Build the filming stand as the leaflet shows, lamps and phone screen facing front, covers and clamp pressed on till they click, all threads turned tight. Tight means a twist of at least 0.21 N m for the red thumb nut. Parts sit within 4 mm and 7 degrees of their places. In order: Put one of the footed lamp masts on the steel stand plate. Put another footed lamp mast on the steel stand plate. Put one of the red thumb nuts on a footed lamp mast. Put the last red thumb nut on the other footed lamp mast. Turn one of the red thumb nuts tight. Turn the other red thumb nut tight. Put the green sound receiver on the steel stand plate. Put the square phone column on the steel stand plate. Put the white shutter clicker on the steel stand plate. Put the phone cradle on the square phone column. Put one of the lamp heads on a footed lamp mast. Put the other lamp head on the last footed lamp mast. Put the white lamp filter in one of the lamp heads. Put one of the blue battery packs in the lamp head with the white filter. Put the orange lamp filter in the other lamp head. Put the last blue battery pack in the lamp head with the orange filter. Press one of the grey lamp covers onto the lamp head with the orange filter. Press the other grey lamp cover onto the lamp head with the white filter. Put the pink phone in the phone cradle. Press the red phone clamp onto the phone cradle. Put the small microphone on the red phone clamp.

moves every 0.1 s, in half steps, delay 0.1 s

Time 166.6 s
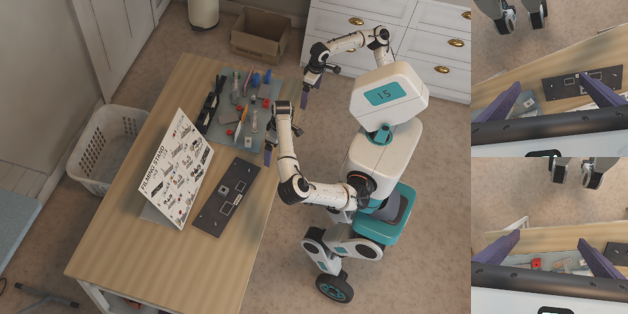C556 R586885594500600500449500414128e651829628 L544881517500600500449500414128e551825443

hold
R500496500 L500496500
R500482500e500482500 L500482500e500482500
R500466500e500464500 L500466500e500464500
R500454500e500456500 L500454500e500456500
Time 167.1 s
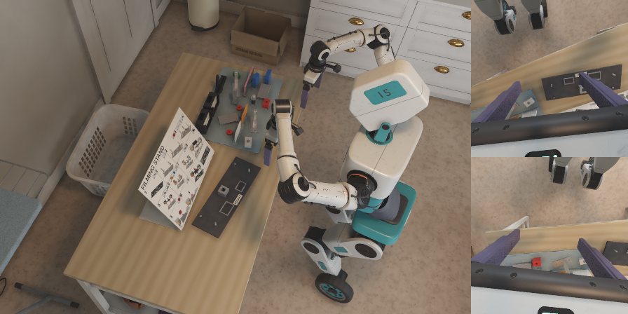C556 R586881594500600500449500414128e651825628 L544876517500600500450500414128e551821443

R500448500e499456497 L500448500e502456501
R500454500e501458498 L500454500e502458501
R500462500e500460500 L500462500e500462500
R500462500e500462500 L500462500e500462500
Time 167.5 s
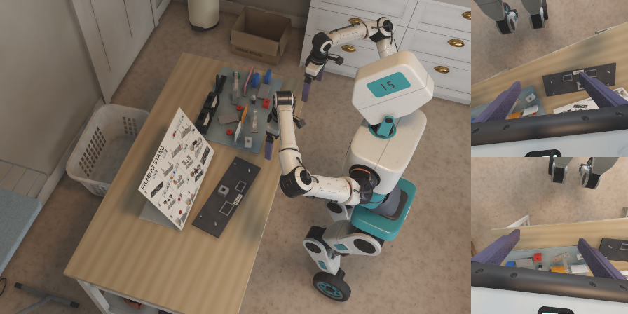C556 R586870594500600500449500414128e651816628 L544866517500600500449500414128e552812443

R500462500e500462500 L500462500e500462500
R500470500e499464502 L500470500e498464499
R500486500e500476504 L500486500e496476498
hold
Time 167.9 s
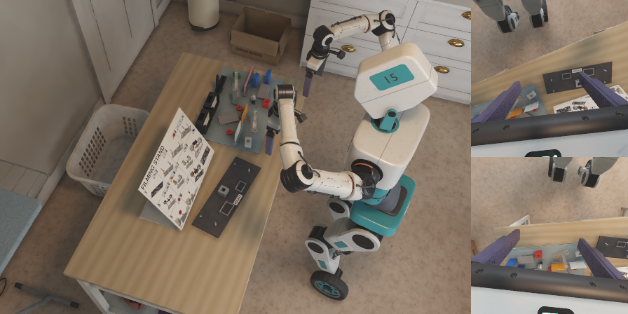C556 R586864594500600500449500414128e651809628 L544860517500600500449500414128e551804443

hold
hold
hold
L498498499500486496500
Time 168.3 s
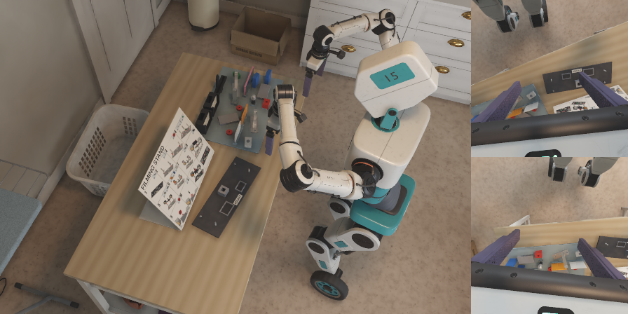C556 R586864594500600500449500414128e651809628 L544860517500600500449500414128e551804443

L495496497499470493500
L493496496499458488500
L492494498498448486500
L490494497499442484500e504496502
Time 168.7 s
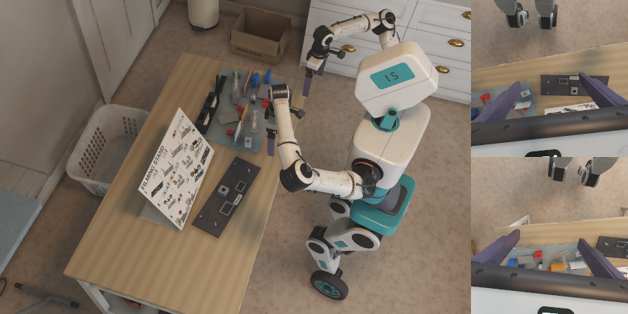C556 R586864594500600500449500414128e651809628 L543859516508600500478502402128e551805443

L490494497499440484500e506494496
L489492499499440484500
L489492499501440485500
L487494500504440487500
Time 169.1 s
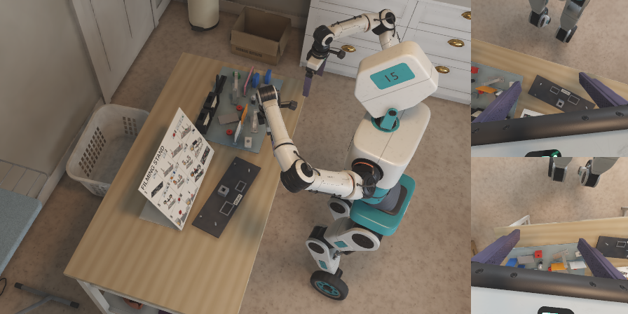C556 R586864594500600500449500414128e651809628 L540858516519598506525501403128e552805442

L487492500507440486500e508506470
L487492503509440487500e511506465
L487492505511440487500e510508461
L485492504512440488500e512510457
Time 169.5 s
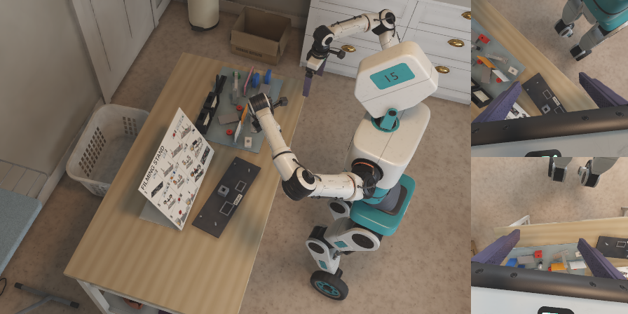C556 R586864594500600500449500414128e651809628 L537856517523595523566502425128e553806435

L484492501512440490500
L483492503512442490500
L480492504514440494500e510530453
L479492503515440496500
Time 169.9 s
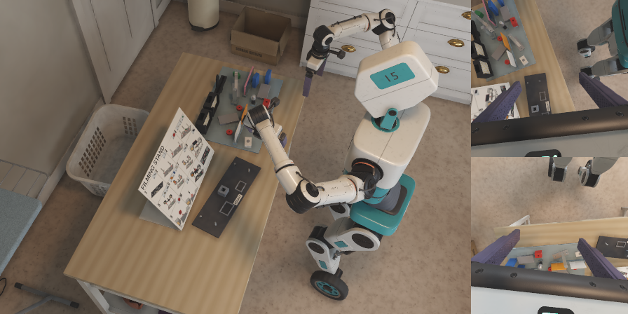C556 R586864594500600500449500414128e651809628 L533854518515590541593502462128e556811424

L478492500517440497500e515536452
L478490500516440499500e515534456
L478492500516440499500e512534461
L476492499515440501500e511530468
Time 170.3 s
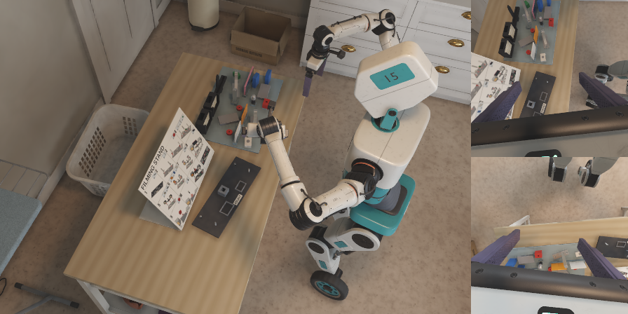C556 R586864594500600500449500414128e651809628 L528853518494584554600502508128e559818415

L475492497516440503500e510526476
L473490496515440505500e510516480
L474490494514440507500e506504492
L474490494513440509500e500498500
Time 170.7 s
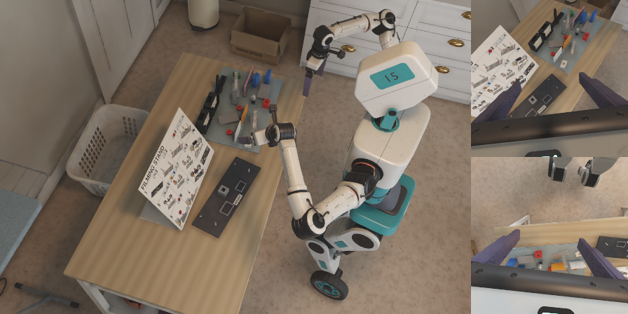C556 R586864593500600500449500414128e651809628 L523851517465577554586502552128e561822410

L475490492513440511500
L476492490513440511500
L477492489511444510500
L482492491510456507500
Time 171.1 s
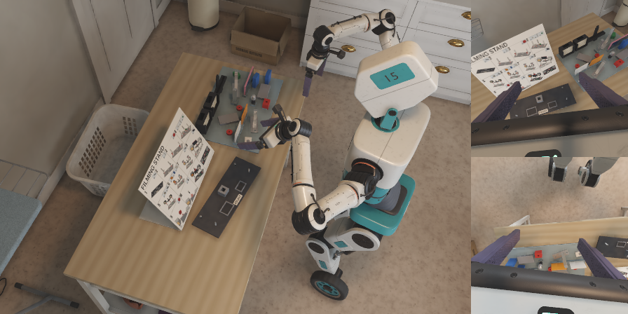C556 R586864594500600500449500414128e651809628 L517849515439569539555502584128e560816415

L487494494506470505500
L494498495503484504500
hold
hold
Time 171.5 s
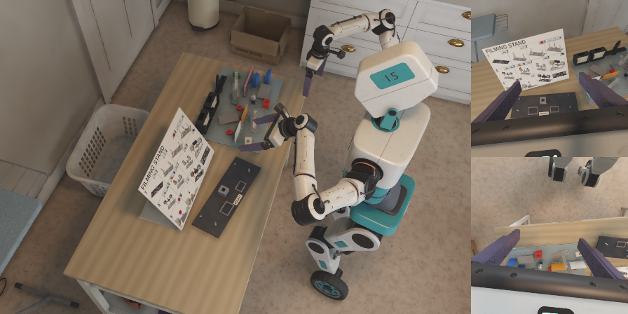C556 R586864594500600500449500414128e651809628 L516848514431566531542500591128e559812418

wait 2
R496500505501500503500
R487500509504500506500
R480502514505498512500
R471502519507498517500
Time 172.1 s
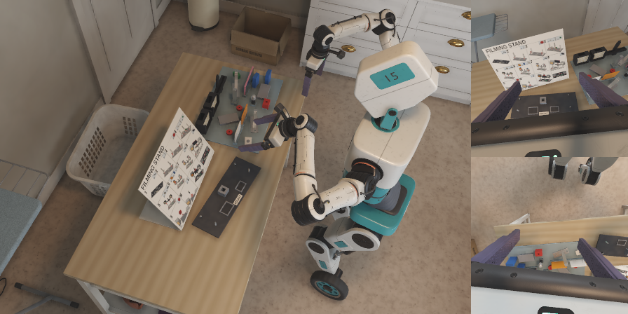C556 R584864595497600502449500414128e652809629 L516848514432566532542500591128e559812418

R463500526507498521500e516498503
R455496533510494525500e519496503 Le504494500
R446490538515492529500e520498505
R439486542518492536500e521500508
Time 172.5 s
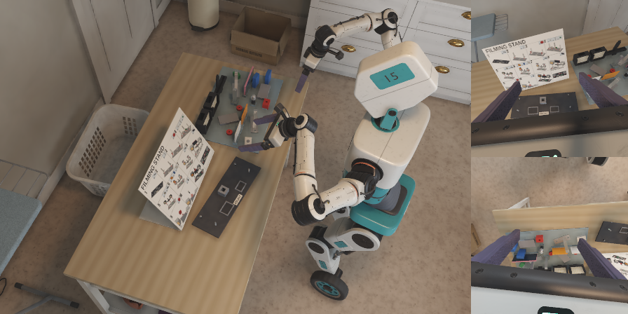C556 R575864601480598509453498412128e655809629 L516848514432566532542500591128e560812418

R436476544521488539500e525502508
R433466545523484540500e529502510
R432456542525482544500e529504510
R432442538529478545500e533504510
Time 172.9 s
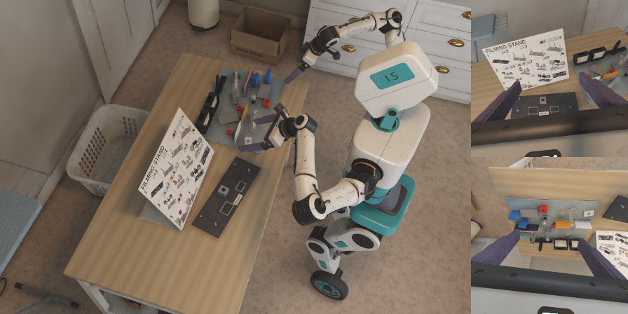C556 R561858611452585520462501407128e661809631 L516848514432566532542500591128e560812418

R436430531533472547500e536506509
R441420520537468547500e538508510
R452412507541466547500e538510510
R462408495546464547500e539512510
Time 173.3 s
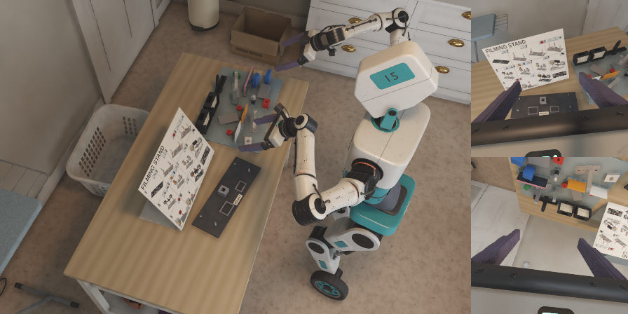C556 R547842618421556525481517403128e669811633 L516848514432566532542500591128e560812418

R475404488551462545500e539514510
R487402489556464541500e539518510
R499402497561470539500e539522510
R509408504566476537500e541526511
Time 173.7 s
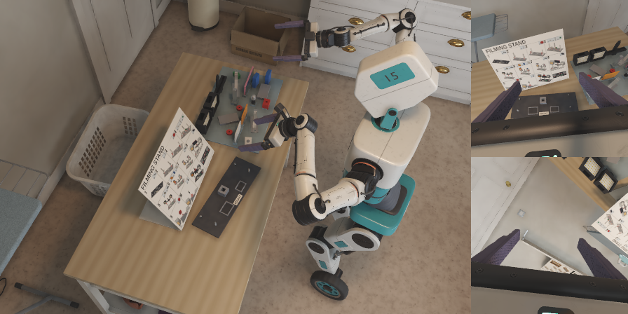C556 R542821616403519516496552415128e677814635 L516848514432566532542500591128e560812418

R518416513572482535500e542528510
R526426515576486531500e542530510
R531440513578490527500e540532509
R536456509580492524500e539532506
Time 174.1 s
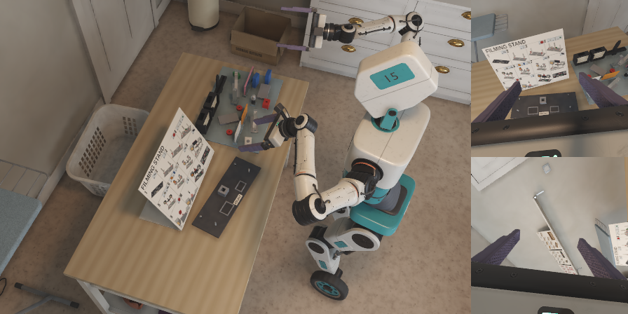C556 R547803618401490505489589455128e686820637 L516848514432566532542500591128e560812418

R538474505582494520500e538536505
R538492503581498517500e536536504
R535510502579500512500
R532524494579496508500
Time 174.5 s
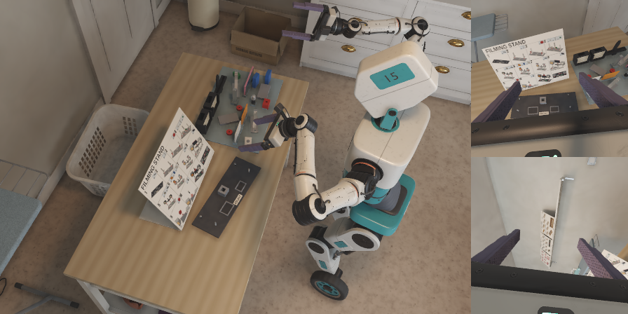C556 R555799619403479491478596514128e695827637 L516848514432566532542500591128e560812418

R528538480577492502500
R525554463572488493500
R525566445567482486500e513508497 L500500500
R525576441562480479500e504508500
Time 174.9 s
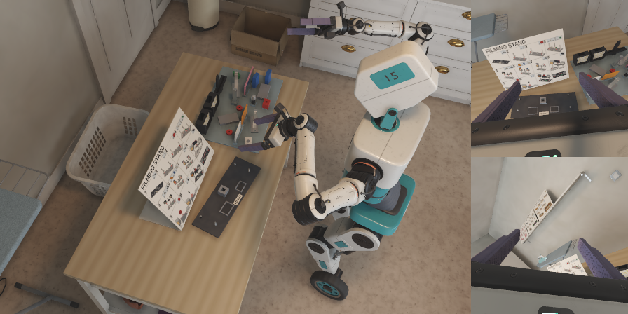C556 R561809612404491474476574563128e699832637 L516848514432566532542500591128e560812418

R525586454556482472500e501496498
R527584469551486469500e501492498
R529582487547492467500e498492499
R528576507543498468500e496488498
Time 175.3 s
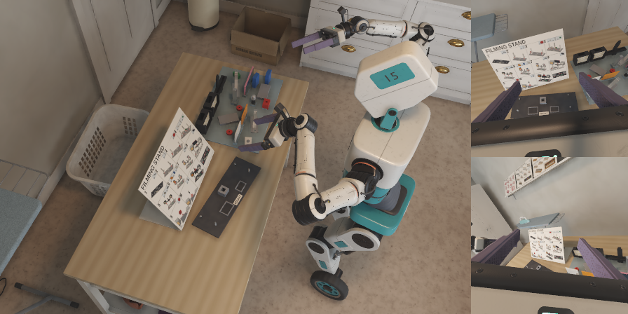C556 R567828604409524466480547586128e700831636 L516848514432566532542500591128e560812418

R527566522539502470500e496488498
R526556533537506476500e496492498
R525546539533508478500e499490497
R526536542529510481500e499492497
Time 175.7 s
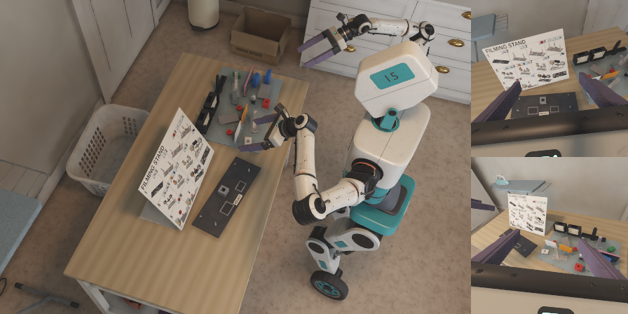C556 R573841609416551480491523597128e700829636 L516848514432566532542500591128e560812418

R522528542526510484500e498496499
R519520538520510486500
R516514535517510488500
R512506526513508491500
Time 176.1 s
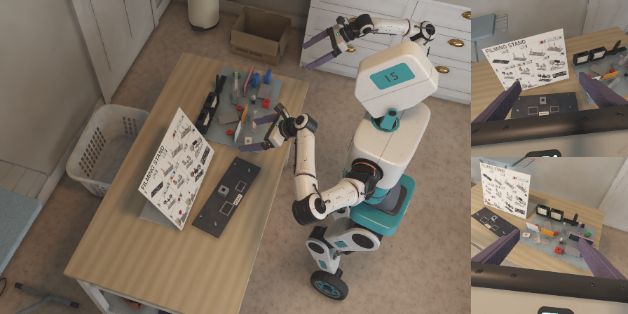C556 R578847618422563496500506600128e700829636 L516848514432566532542500591128e560812418

R509504518510504494500
R504502511
R502502505501502498500
R502502501500502500500
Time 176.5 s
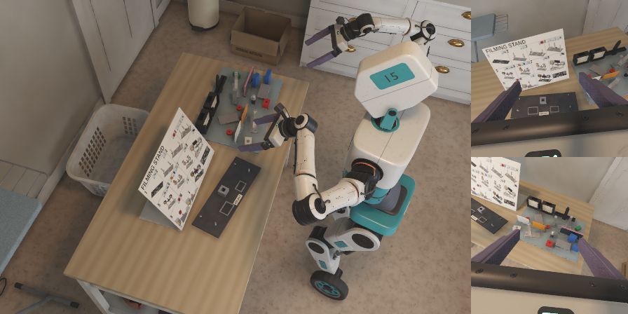C556 R580848621425566502503500600128e699828636 L516848514432566532542500591128e560812418

hold
hold
B499500501
B494500509
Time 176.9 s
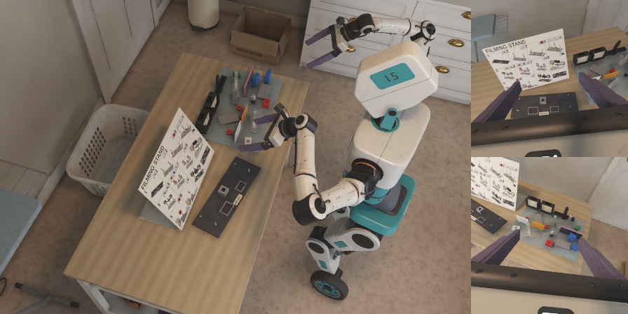C556 R580848621425566502503500600128e700828636 L516848514432566531542500591128e560812418

B484500523
R500498496 B472499540
L504498495 B463498553
L504498495 B457498562
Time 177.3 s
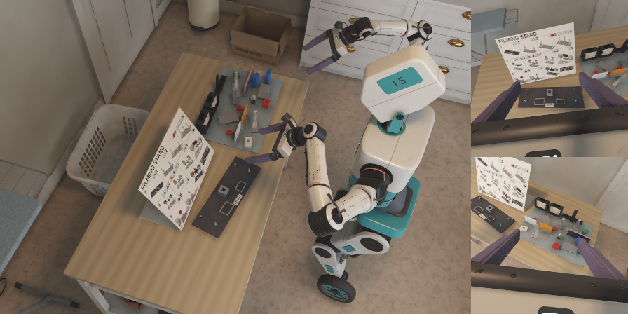C556 R577848607425566494492500600128e695828635 L525848493429566524532500595128e580812403

B454497567
R500500500 L501500498 B454497567
B457497562
B463498553
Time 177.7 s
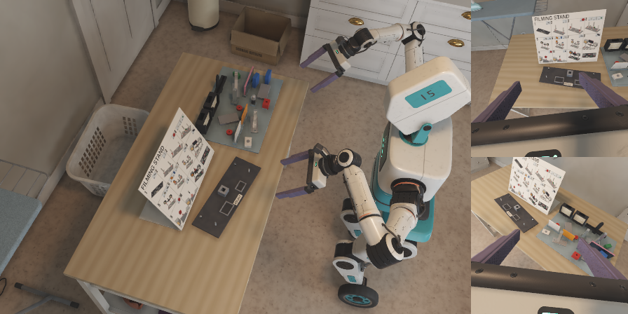C556 R577848581428566479472500596128e686828632 L550848459425566509512500599128e621812381

B472499541
L496500503 B483500525
R498502504 B495500510
L496502505 B506500503
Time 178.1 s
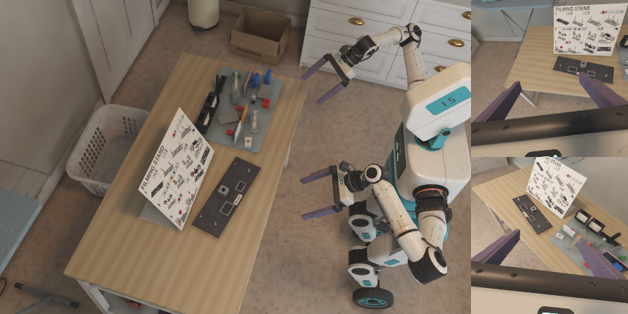C556 R579848570430566473464500593128e683828630 L562848446424565503504500600128e640812375

B517500505
B528500510
B537500514
L496502500 B545501518
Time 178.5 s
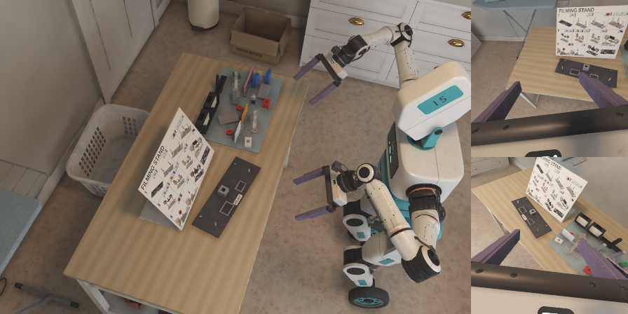C556 R565848569430566471462500592128e668828632 L552848445425566500501500600128e631812376

B552501520
B558501522
L498502499 B563501524
R498500499 B566502526
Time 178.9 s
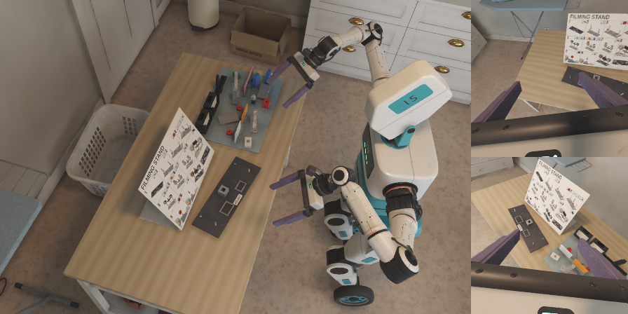C556 R535848563433566466456500590128e634828632 L530848438425566495494500600128e614812374

B566502526
B564502525
B562501523
B557501522
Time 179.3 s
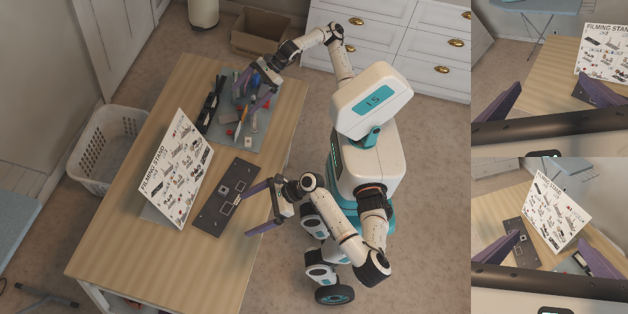C556 R502848553436566461449500586128e595828630 L506848428425566490486500599128e595812371

B551501520
B544501517
R504498502 B535500513
B525500509
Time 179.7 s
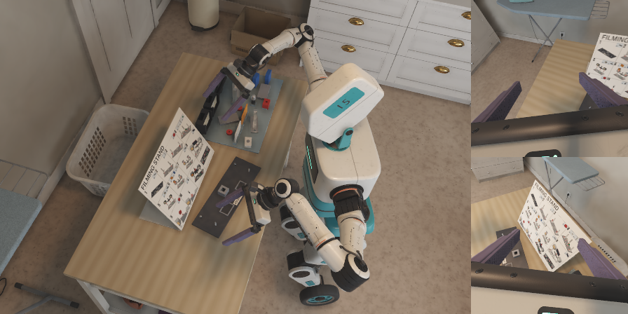C556 R479848545438566458444500583128e568828627 L490848421426566486481500598128e582812369

B515500506
hold
hold
L502498501
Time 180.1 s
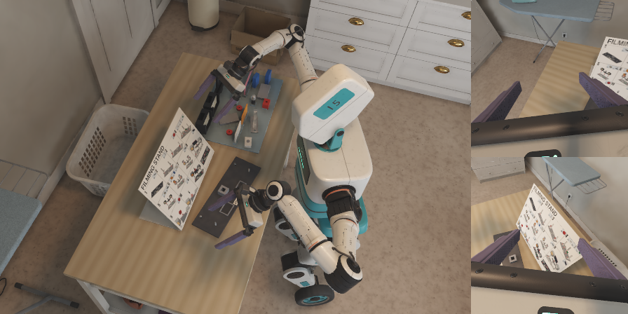C556 R475848544438566457443500582128e563828626 L487848419426566485480500598128e580812368

hold
hold
hold
hold
R506514528503504495460
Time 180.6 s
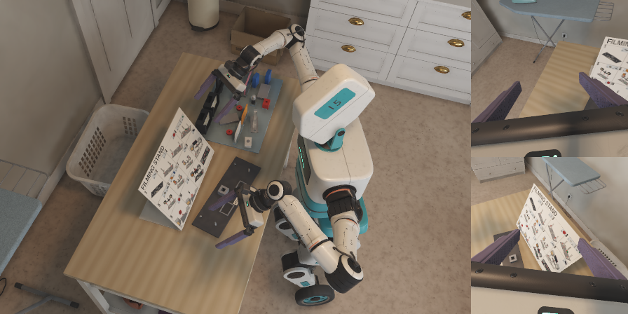C556 R475848544438566457443500582128e563828626 L487848419426566485480500598128e580812368

R512528557505508489460e509544513
R519542588508512484460
R522554609511516478500
R527556618513518478500
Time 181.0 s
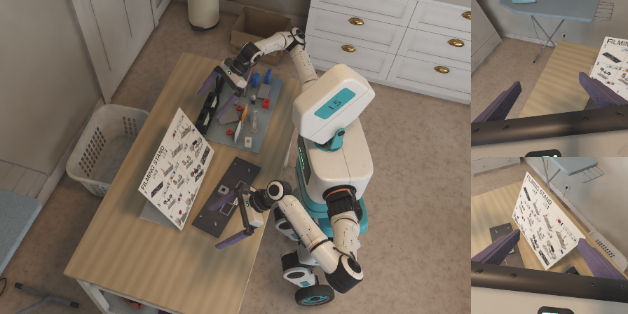C556 R478855558442573464449502586122e567839630 L487848419426566485480500598128e580812368

R529558619514518476460
R529558619512518475460
R528558621512518475463
R528556621512518475500
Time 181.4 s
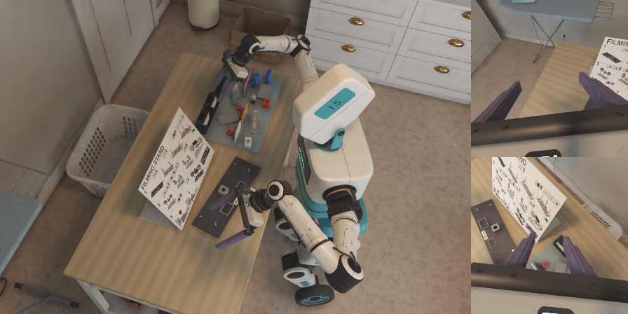C556 R485868584452585478462502592040e574850632 L487848419426566485480500598128e580812368

R530556620510518476500
R530556620510518476500e518528500
R530556620511518474500e507520499
R529556619509518473500
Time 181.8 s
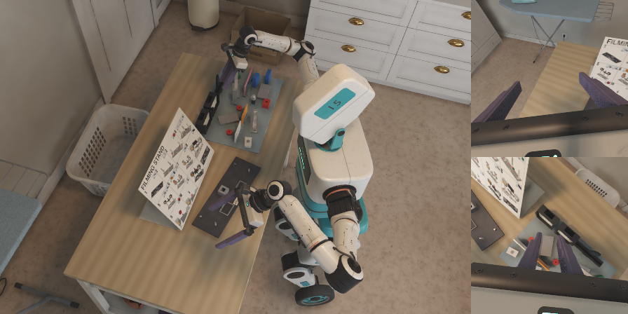C556 R492880610466593489474503597034e578856632 L487848419426566485480500598128e580812368

R529556619508518475500
R530554620508518475500
R531554618508518475500
R528552614508518475500
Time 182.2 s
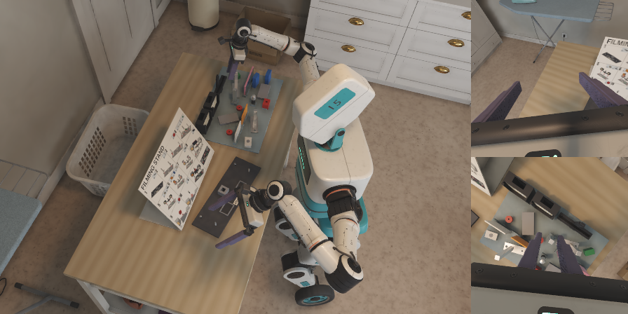C556 R500892636484599495488503599034e579855632 L487848419426566485480500598128e580812368

R526550606507516477500
R518548576506510483500
R510542543504506491500
R502524519
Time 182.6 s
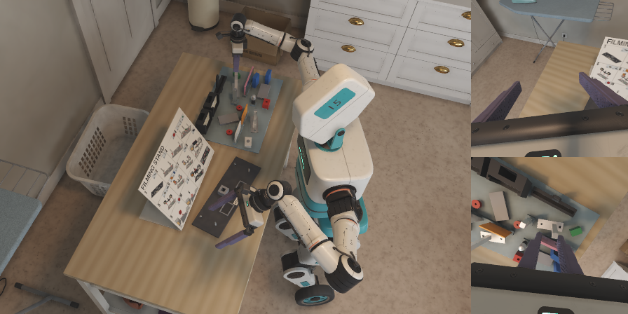C556 R505903655499600498498502600034e575851632 L487848419426566485480500598128e580812368

R499508506
hold
hold
R497516501503500499500
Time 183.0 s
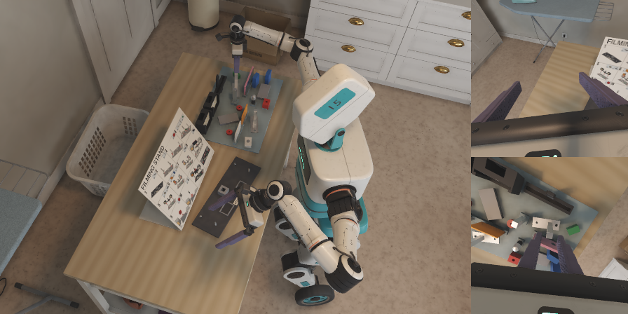C556 R506905656500600499499501600034e575851632 L487848419426566485480500598128e580812368

R497534501
R500544500
R500544500
R500540500
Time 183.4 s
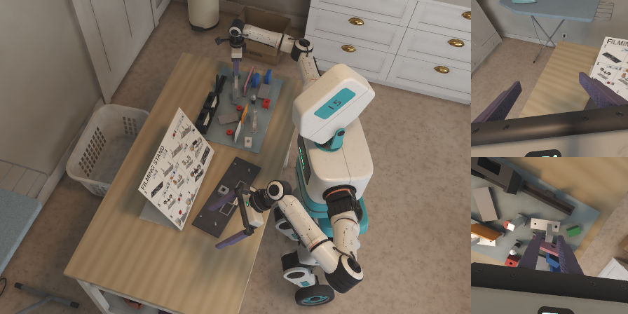C556 R505913657501600500499500600034e576852632 L487848419426566485480500598128e580812368

R500534500502500501466
R500520500
hold
hold
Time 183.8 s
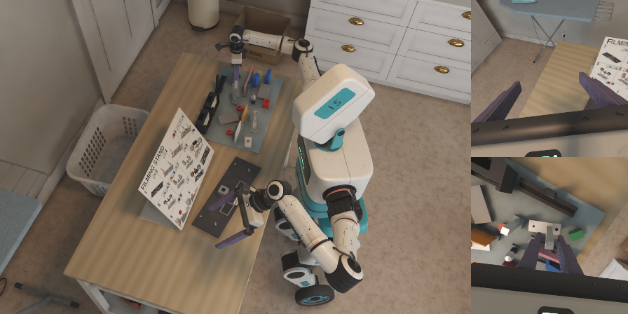C556 R505919657500600501499499600020e576852632 L487848419426566485480500598128e580812368

hold
hold
R500494500
R500470500
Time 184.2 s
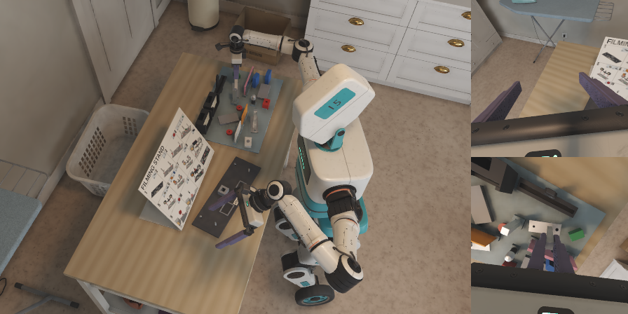C556 R505919657500600501499499600016e576852632 L487848419426566485480500598128e580812368

R500440500
R498406499
R500384491500498500500
R503386466498492499500
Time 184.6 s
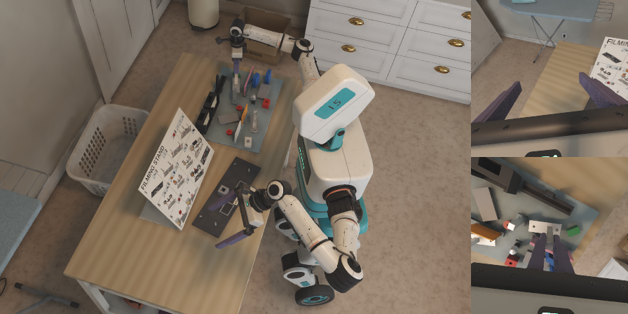C556 R505903656500600501498499600016e575850632 L487848419426566485480500598128e580812368

R504404433498482499500
R506444402501474498500
R508484379501470498500
R509506368498468499500
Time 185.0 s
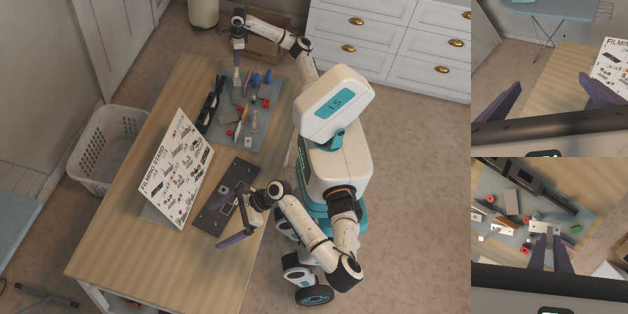C556 R506886640500600502484498599016e575850632 L487848419426566485480500598128e580812368

R507510368496466498500
R510512367496466498500
R510512367496466498500
R508512366496466498500
